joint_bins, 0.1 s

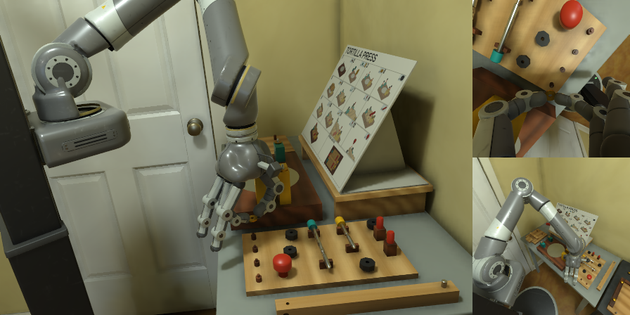R joints 8 57 -62 124 58 59 50, 276 -377 63, 0 0 -100, -100 7 0, 12, tips 0 -20 158, 30 101 173, 0 15 160, -30 101 173. Torso joints 860. Base. Camera -100 -926 461, 51 78 -36, 81 -58 -11

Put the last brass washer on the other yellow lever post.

119 120 119 129 114 132 133 0 128 128 128 128 128 128 128 128 128 128 127 129 128 128 128 128
